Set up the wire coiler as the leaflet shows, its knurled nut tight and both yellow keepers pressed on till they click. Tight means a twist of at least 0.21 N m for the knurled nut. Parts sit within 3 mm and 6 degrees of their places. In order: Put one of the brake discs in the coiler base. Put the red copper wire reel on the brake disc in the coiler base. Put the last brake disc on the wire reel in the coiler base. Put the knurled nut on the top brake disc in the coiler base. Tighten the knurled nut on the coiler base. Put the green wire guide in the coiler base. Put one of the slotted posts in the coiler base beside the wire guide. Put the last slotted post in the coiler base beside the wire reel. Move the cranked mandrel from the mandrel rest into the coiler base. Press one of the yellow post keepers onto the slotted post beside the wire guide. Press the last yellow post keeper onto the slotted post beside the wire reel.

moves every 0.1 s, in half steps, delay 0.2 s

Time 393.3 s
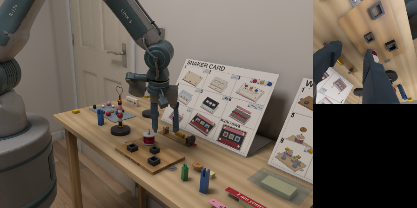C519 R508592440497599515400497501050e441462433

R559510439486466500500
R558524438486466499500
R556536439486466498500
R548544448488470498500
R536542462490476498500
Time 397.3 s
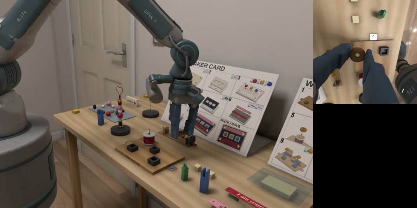C519 R511589437494600497408494461032e443464436

R425500574
R431508570
R438514562
R445516554
R457516541
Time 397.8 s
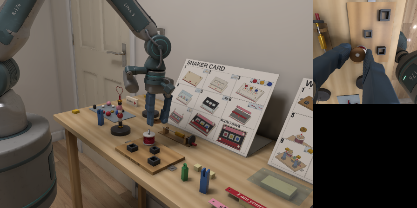C519 R495590453494600496408493461032e433458444

R468512529
R484506513
hold
hold
R498498499
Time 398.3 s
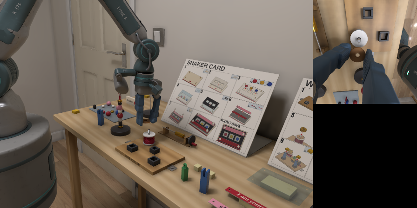C519 R489593460494600497408493461032e431457447

hold
R503502492
R507506486
R513510477
R514514473
R511516481
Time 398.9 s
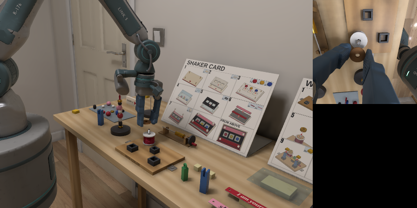C519 R490594458493600497408493461032e433458446

R505516491
R498516499
R496514500
R497510501
R500508500
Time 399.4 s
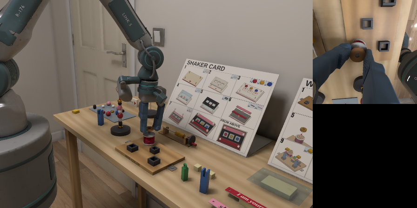C519 R492599454493600497408493461032e437461446

hold
hold
hold
R496498500500500500512
hold
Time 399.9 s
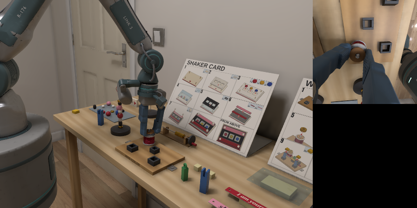C519 R492601454493600497408493461032e438462446

hold
hold
R498490499
R496478499
R496454499501500498496
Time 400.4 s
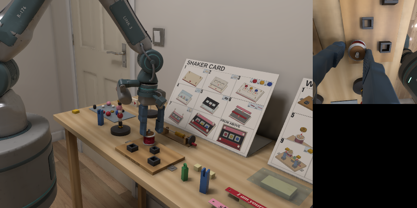C519 R492600454493600497408493461044e438461446

R496424499
R502404507501502498500
R514400525501506498500
R528418551503514497500
R543444575505522493500
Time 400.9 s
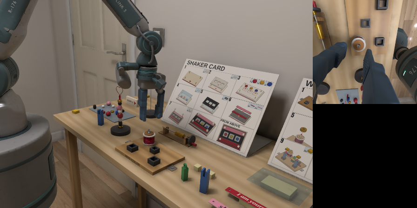C519 R494579457495600498407495463040e426454444

R551466592507526492500
R551474599507528492500
R547474602508528492500
R540472604510528492500
R535472604512528492500
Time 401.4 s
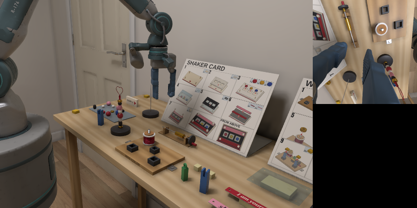C519 R506571481502600504401503486040e428456451

R530472606513528492500
R526472608515526494500
R520472608514526495500
R514470609514526497500
R508470610516524498500
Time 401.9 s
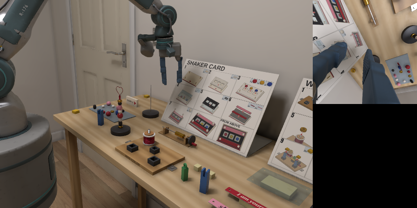C519 R514564509509599512401507512040e431460460

R505468610516524497500
R499468608516524499500
R494468608516524500500
R489470608517522503500
R487480602517520502500
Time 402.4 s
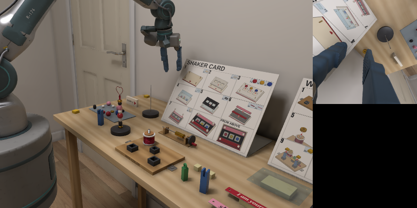C519 R515557535513597521405506532040e432464470

R490500591515518502500
R494526570511512500500
R501546543506506500500
R504558523
R505560511
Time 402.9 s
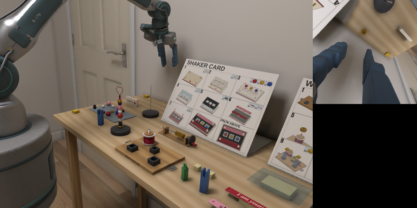C519 R513561556514595528410501544040e434471480

R504562509502500499500
R503560507
R503562507
R504560509
R504562509
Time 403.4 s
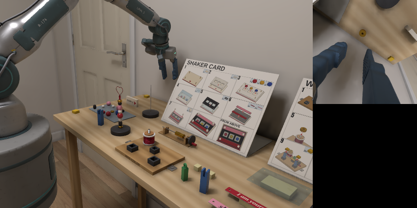C519 R515579559515595528411500545040e438477484

R504560509
R503560507
R504560509
R503554507
R503542507
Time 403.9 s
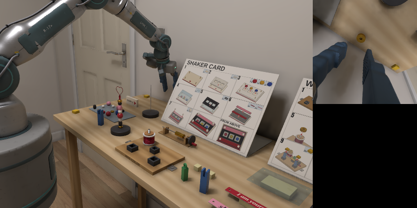C519 R516595562515595528411501545040e443486489

R502524504
R500510500
hold
hold
hold
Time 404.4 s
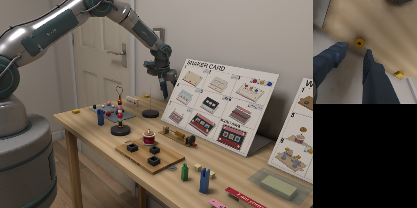C519 R517601563515595529411501545040e445490491

hold
hold
R500496496
hold
R500496496
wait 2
R501514502
R506532508
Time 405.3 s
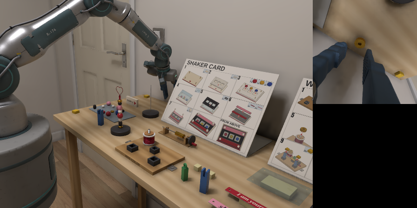C519 R517601563515595529411501545040e445490491

R508544512
R507542510
R505534506
R504524505
R504514503
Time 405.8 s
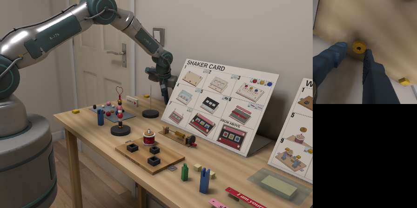C519 R519611566515595528411500545040e448498494

R502504499
hold
hold
R501502497502500499460
hold
hold
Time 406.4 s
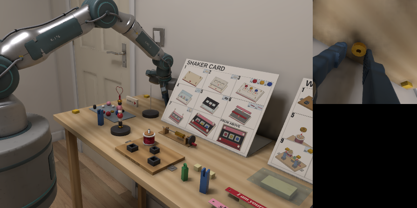C519 R519612566515595529410500545040e449500495

hold
hold
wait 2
R501496497
R500486496
R496466491
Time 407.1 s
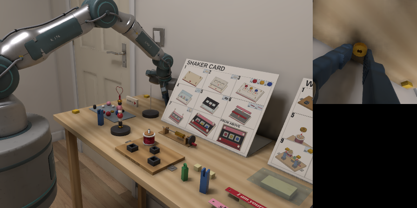C519 R519612566515595529411500545028e449500495

R491446485
R489436481
R490436478
R491436480
R491438480
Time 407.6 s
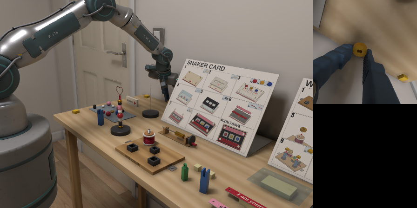C519 R518600563515594529411501545028e445490491

R491446482
R493458486
R496476491
hold
hold
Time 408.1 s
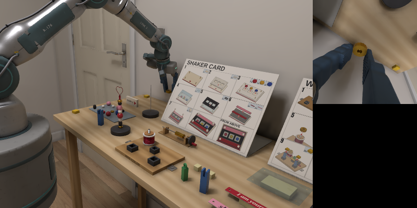C519 R516589560515594529410500545028e442483487

hold
R498472490
R494450478
R488442446500496500500
R479458413499492503500
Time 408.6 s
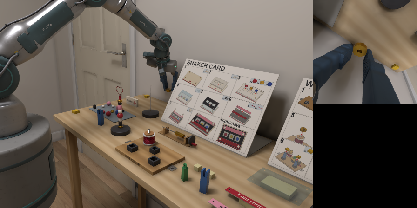C519 R516586559515594529411501545028e440480485

R475474393501492502500
R475488389500492500500
R473496387498492501500
R473498388498490501500
R473498388498490501500
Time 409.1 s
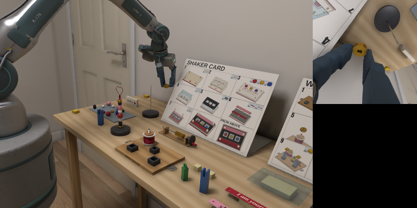C519 R511579536514594531408500539028e434466470

R473498388498492501500
R472498389499492503500
R474498389499492503500
R475502388498490501500
R474508389498490501500
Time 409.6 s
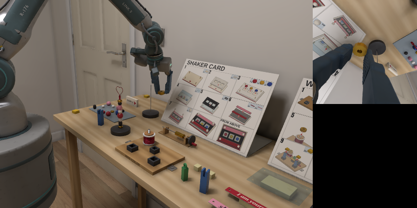C519 R503579504510594532405500531028e429457455

R473516393498492501500
R475522397498492501500
R475532401496492501500
R476538407498492500500
R481536424498494500500
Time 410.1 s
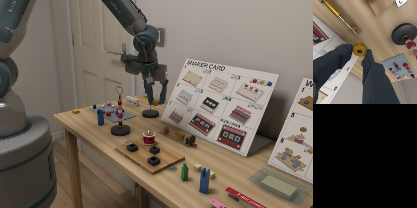C519 R497584477508594533403500523028e427454444

R486528444498496500500
R492516469
hold
hold
hold
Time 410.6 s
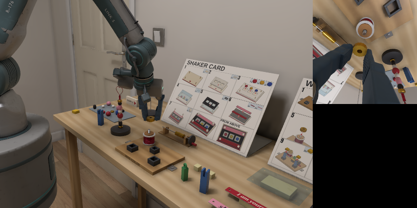C519 R494590465507594532402500520028e430456439

hold
hold
R496498503
hold
hold
hold
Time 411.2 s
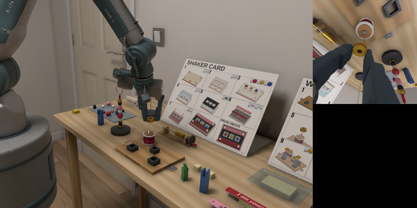C519 R494590466507594532402500520028e429456439

R498502488
R496510478
R495518474
R494522479
R495522487498500500500
R497520494
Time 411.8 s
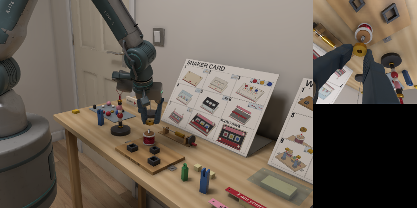C519 R493594461507594533402500520028e432457437

R498516500
R498512502
R498506500
hold
hold
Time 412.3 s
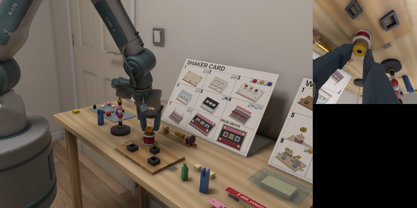C519 R493597460506595532402500520028e435458437

R498500502500500500515
R498498500
R494494501498500498500
R491494498492500500500
R489496496482500504500
R492502491473500505500
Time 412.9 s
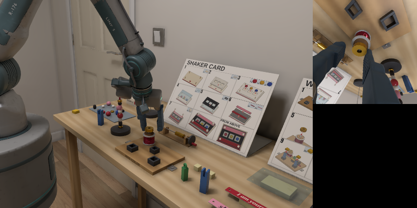C519 R492597460506595530402500520043e433458438

R496502491469500506500
R496502491469500506500
R496502493473500506500
R496502493480494502500
R498500492488472500500
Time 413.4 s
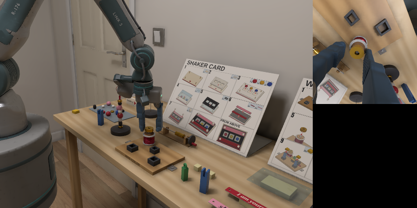C519 R491598458500600505402499521043e434458444

R498498488496444499500
R498498486498416500500
R500500484500400500500
R507500485500394500500
R508500484498392499500
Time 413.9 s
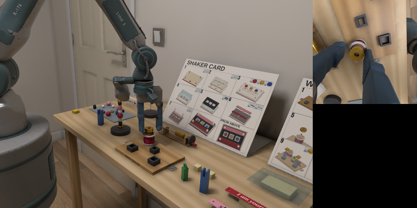C519 R491598455500600500406500466043e434459445

R510498487498392499500
R511500491500394500500
R512500496500408500500
R512500501497426499460
R506498505498456499460
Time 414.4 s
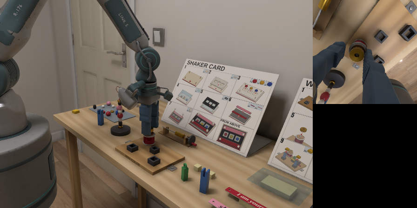C519 R495599452500600501471501404043e436460443

R501498504500484500460
hold
R498496500500500500471
hold
R498496500500504500500
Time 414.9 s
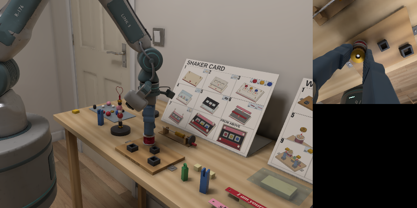C519 R496599453500600500491500400028e437460444

R494498503500526500500
R492500503500550500500
R489500506502572500500
R489500507502586499500
R489500509502594499500
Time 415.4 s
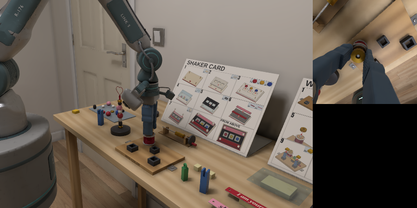C519 R495599453500600500461500408028e436460444

R490500511502594499500
R492500512501594499500
R493500515501594498500
R496500516503594499500
R498500516503594499500
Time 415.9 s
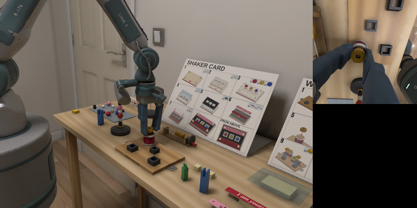C519 R492599455500600499403499476028e435460445

R501500516502594498500
R504500516502594498500
R505500515502594498500
R507500514501594497500
R509500513503594496500
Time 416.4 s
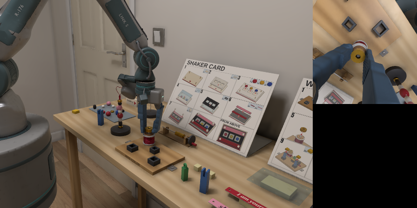C519 R493599458499600499417500556028e436460446

R512500511502594496500
R513500509503594497500
R512500507501594498500
R513500505501594498500
R514500503500594498500
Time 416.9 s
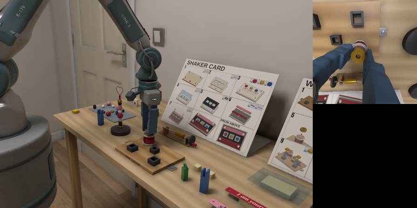C519 R495599460499600500487500599028e437461447

R514500501500594498500
R514500498500594498500
R513500496499596498500
R513500494499596498500
R509500491500594497500
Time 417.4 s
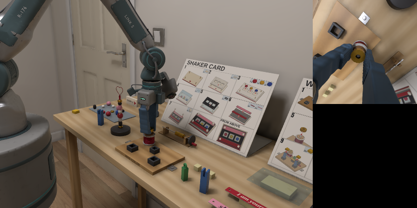C519 R498599459499600500559501581028e439462447

R507500490500594497500
R505500489498594499500
R503500488499594497500
R501500488499594498500
R499500488500596500500
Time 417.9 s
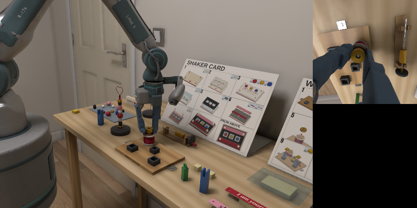C519 R499599456500600500600500502028e439462446

R497500488500596498500
R495500489500594498500
R492500491500594500500
R490500492500594500500
R492500494500582500500
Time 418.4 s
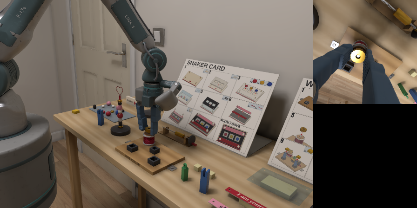C519 R499599454500600500574500433028e439462444

R492500497500564500500
R494500499500538500500
hold
hold
hold
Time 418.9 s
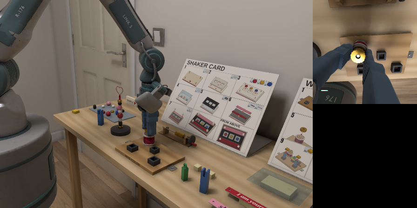C519 R497599453500600500535500406028e438461444

R498498499500500500515
R500498500500496500500
R505498498500468500500
R510496497500436500500
R512496503498406499500
R511496512498388499500
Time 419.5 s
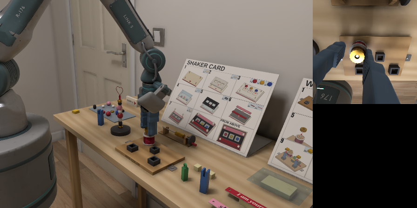C519 R499599452500600500561500421043e439461444

R507498518500380500500
R504498519500378500500
R499496520500378500500
R495496519500378498500
R493496518500378500500
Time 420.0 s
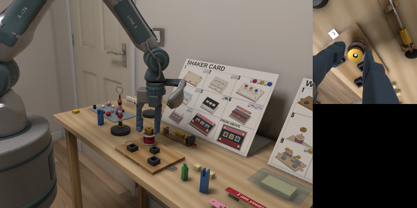C519 R501599457499600500599501517043e440463446

R489496518500378500500
R485496515500378500500
R482498511500378500500
R479498505500380500500
R477498503500380500500
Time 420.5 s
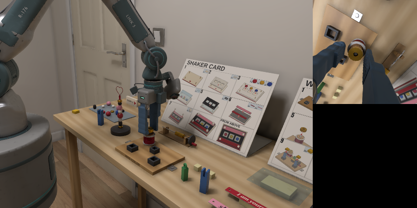C519 R498599460500600500540500592043e438462448

R477496498500378500500
R480496495500378500500
R482496489500378500500
R482498486499378502500
R486498483499378502500
